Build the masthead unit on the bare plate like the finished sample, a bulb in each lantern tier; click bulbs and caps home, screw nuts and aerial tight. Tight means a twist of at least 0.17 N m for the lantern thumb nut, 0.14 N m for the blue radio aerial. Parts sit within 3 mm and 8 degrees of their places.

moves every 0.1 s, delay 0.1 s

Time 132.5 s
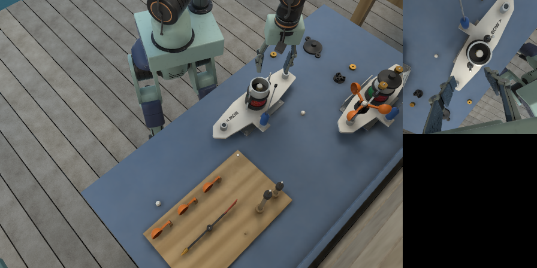C562 R561703423500600500400500498073e493585451

R533504539500496500500
R534504539500495499500e522506496
R535505539500495499500
R534505538500496499500
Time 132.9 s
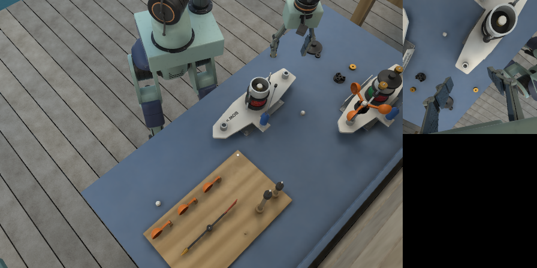C562 R576705440500600500400500491100e504588450

R534507540501496499500
R534508538501496499500
R534511537500496499500
R532514536500496499500
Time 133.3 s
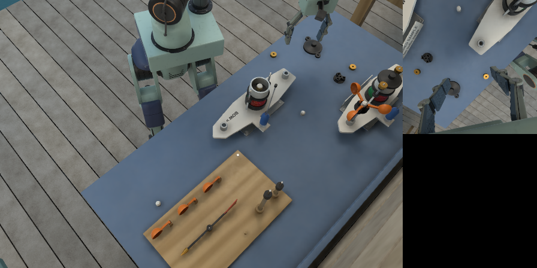C562 R592708457500600500401500485100e517593452

R531518537501495499500
R531522535501495499500
R528528531500496499500
R524533527500496499500
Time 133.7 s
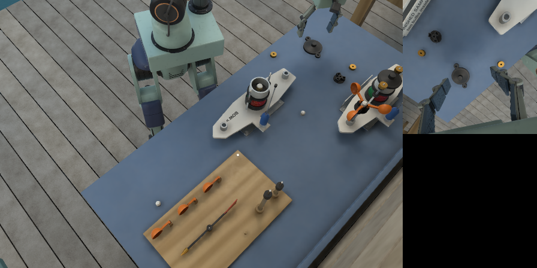C562 R604716471500600500402500479100e529600455

R517535519500496499500
R511534512500497499500
R506527506501498499500
R502519502
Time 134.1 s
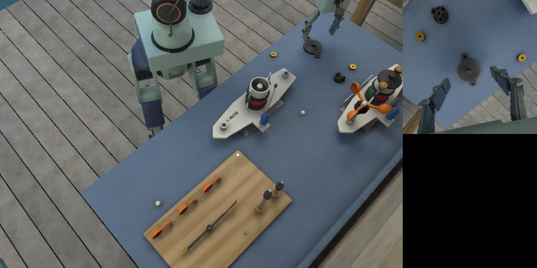C562 R612732480499600500404499473100e543612460

R501509499500499499500
hold
hold
hold
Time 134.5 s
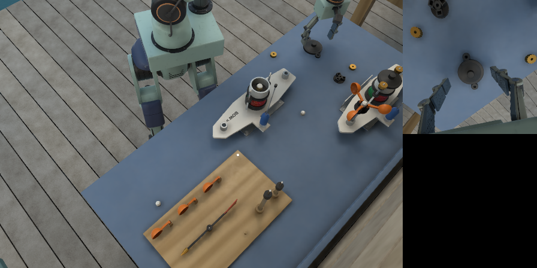C562 R612736480500600500404500472100e543613460

hold
R499507501501500500487
R498513502
R498517502
R499515501
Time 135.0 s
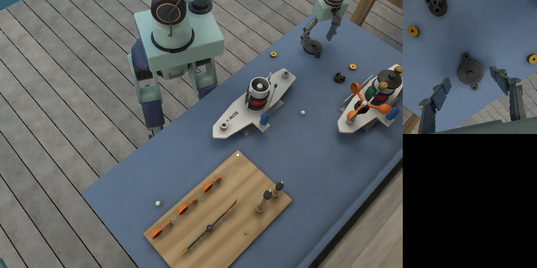C562 R612739481500600501404500472088e545615460

R500512500
R500507500
R500504500
R500502500
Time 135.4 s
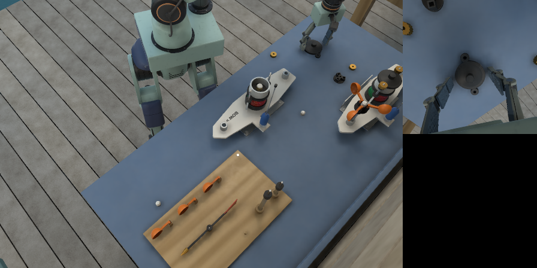C562 R612744481500600501404500472087e546617460

R500501500
R500500500500500500475
hold
R500500500
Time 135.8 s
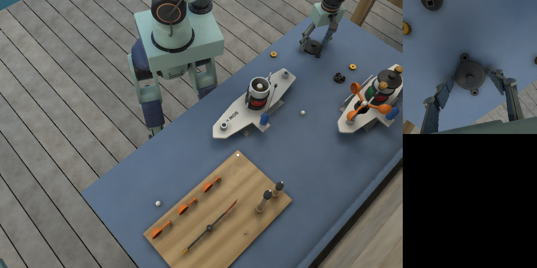C562 R612744481500600501404500472087e547617460

hold
hold
hold
hold
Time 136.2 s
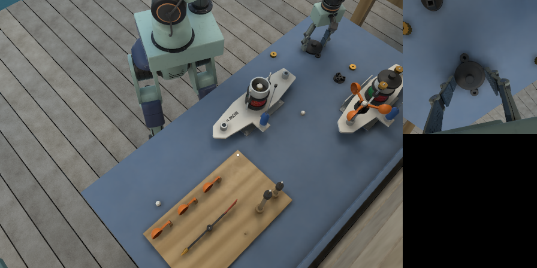C562 R612744481500600501404500472071e547617460

hold
R499492500500496500500
R498481498500490500500
R496469495500485500500
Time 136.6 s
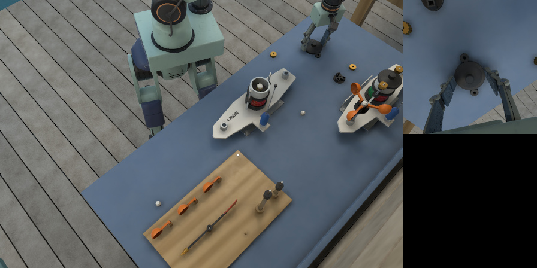C562 R612743481500600501405500470071e546616460

R493462491500481500500
R487459484500478501500
R481459478500476501500
R477463473500474501500
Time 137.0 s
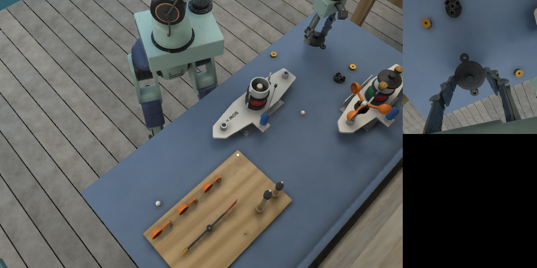C562 R607725475500600501420501441071e534604453

R473468470499474501500
R471472466499474501500
R469475465500475501500
R468479464500474501500
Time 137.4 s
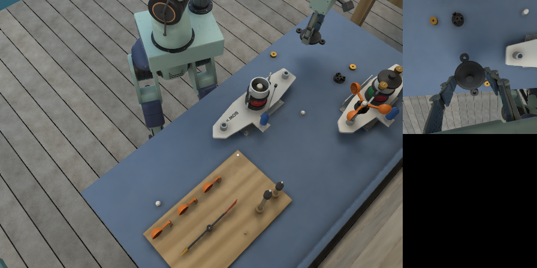C562 R595711462501600501449501414071e518594446

R467482462500474501500
R467485462500474501500
R467487462500474501500
R466488462499474501500
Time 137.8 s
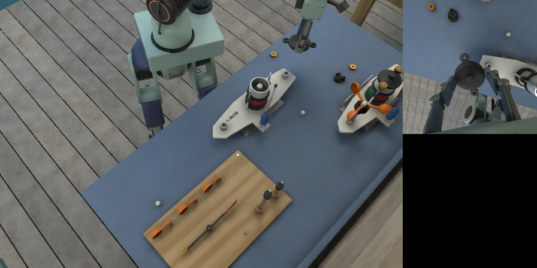C562 R580703445501600501486502401071e501588444

R466489461499474501500
R466490461500474502500
R466490461500474502500
R466492461500474501500
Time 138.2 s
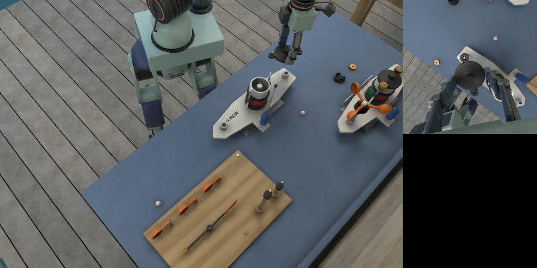C562 R565698428500600502525501403071e489584448

R466494462500474501500
R470498466500477501500
R475502471499481500500
R483507480499485500500
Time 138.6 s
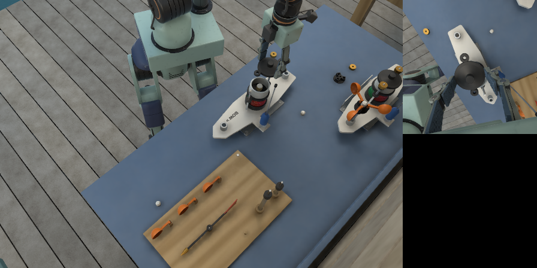C562 R551696413500600502558501419071e484584452

R491509489499489501500
R496507495
R499502498500499500500
R500500500
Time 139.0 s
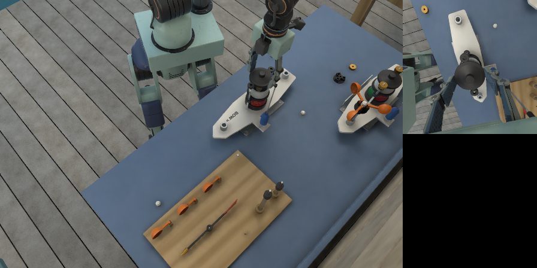C562 R547699408499600501568501427071e484584450

hold
hold
R501502500500499499500
R502504499501499499500
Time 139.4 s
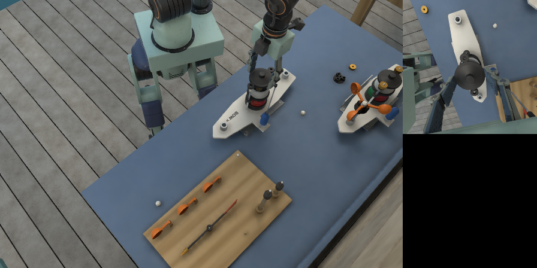C562 R547700408500600501568501427071e485584450

R501505499501500499500
R501505499
R500505500
R500506501
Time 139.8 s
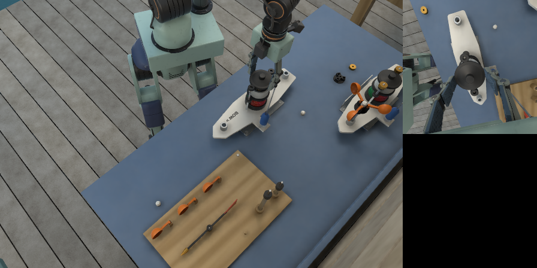C562 R548702408501600502568500427071e485584448

R500511500
R500514500
R500511500
R501506500
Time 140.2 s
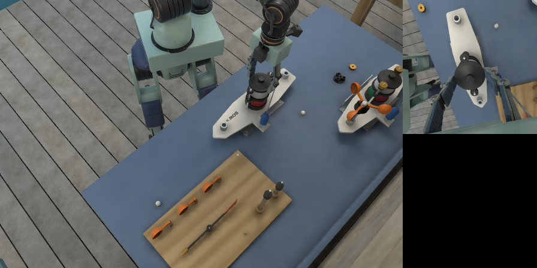C562 R548707408501600502568501427071e487585445

hold
hold
R500501500501500500513
hold
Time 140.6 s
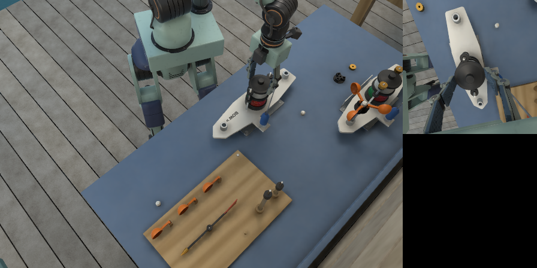C562 R548708408501600502568500427071e487585445

R500501500500500500500
hold
hold
hold
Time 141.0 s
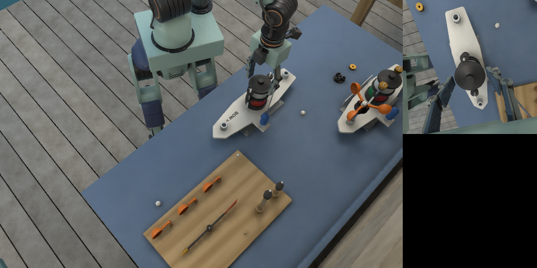C562 R548708408501600502568500427084e487585445

hold
hold
R500494500
R500489500
R500485500
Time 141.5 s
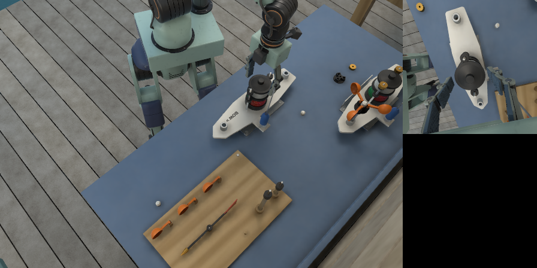C562 R548706408501600502568500427084e486584447

R502483501500500500468
R510479505500499500500
R521477511500498500500
R534483517500497500500
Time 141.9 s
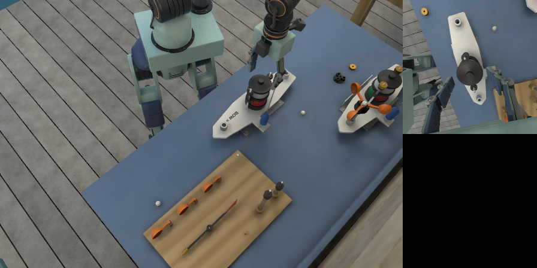C562 R551698409502600502569500428071e485584450

R544492521500497500500
R548499522500497500500
R550503524500497500500
R549506524500497500500
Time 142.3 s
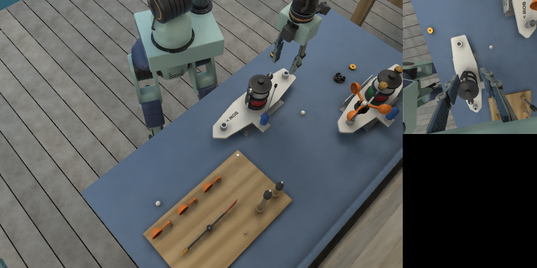C562 R570695418501600501572501431052e496587441

R549507524500497499500
R549508524500497499500
R547508523500497499500
R548510523500497498500
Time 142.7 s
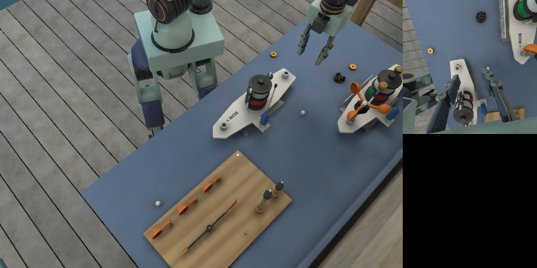C562 R592698429500600501575501434052e513594434

R548511523500497498500
R548513523500497499500
R547514522500497499500
R547517522500496499500
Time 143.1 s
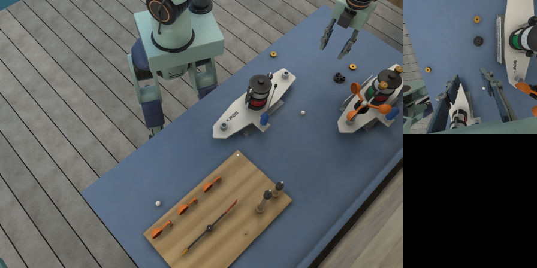C562 R613703439500600501578501438052e532607433

R545519522500497499500
R543523521500497498500
R542527520500497498500
R539533518500497499500
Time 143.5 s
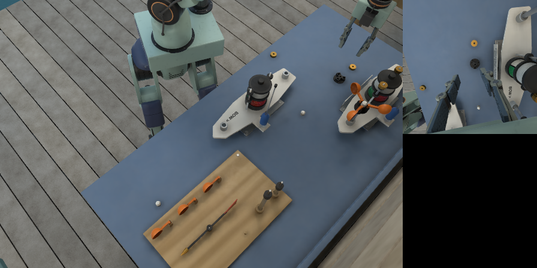C562 R632713448500600501581501442052e549624439

R533538515500497499500
R524539511500497499500
R516535507500497498500
R509528503500498498500
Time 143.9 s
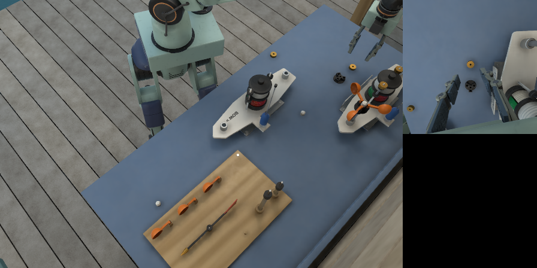C562 R645729454500600501584501445052e560642445

R504520501
R501510500500499499500
hold
R500499499
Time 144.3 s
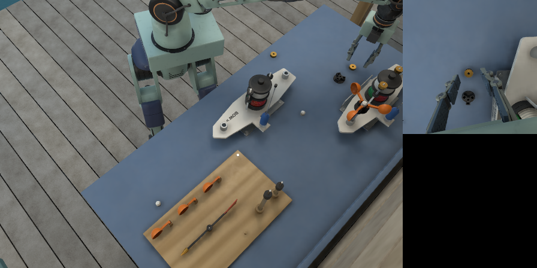C562 R646737455501600501585500447052e561645445

hold
R500501500500500500485
R498509500
R497517500500500501500
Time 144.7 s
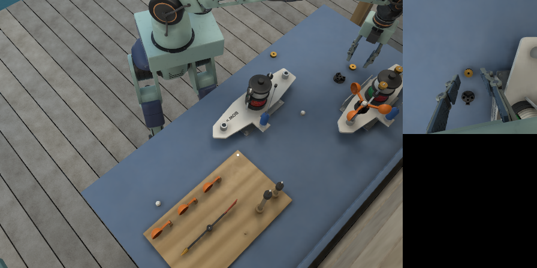C562 R646738455501600501585500447043e561645445

R498514500
R499508501
R499505501
R500505500
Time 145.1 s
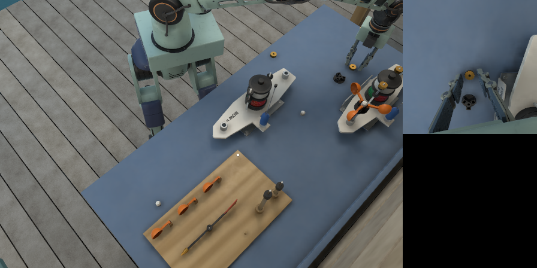C562 R645743455500600501585500447037e561647445

R501504500
hold
hold
R500500500500500500475
hold
